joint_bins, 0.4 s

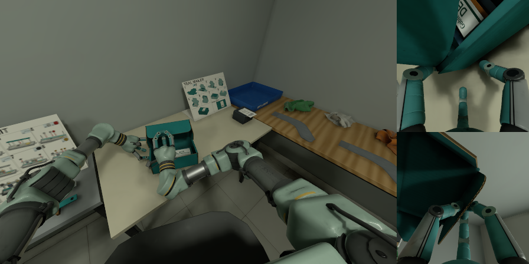R joints 66 10 -106 100 4 -124 145, 595 21 1009, 97 1 24, -24 0 97, 0, tips 0 -7 146, 5 6 146, -5 6 146. L joints 68 22 -69 42 126 -79 22, 671 127 840, 12 -60 -79, -98 8 -21, 72, tips 0 43 147, 39 -24 147, -38 -21 147. Torso joints 369. Base. Camera 109 -20 1413, 74 -19 -65, -25 -97 0

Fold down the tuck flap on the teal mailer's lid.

128 127 127 123 126 132 129 40 128 128 129 129 128 129 128 128 129 128 128 128 127 128 128 128 126 128 128 128 127 129 129 128 128 128 128 128 128 128
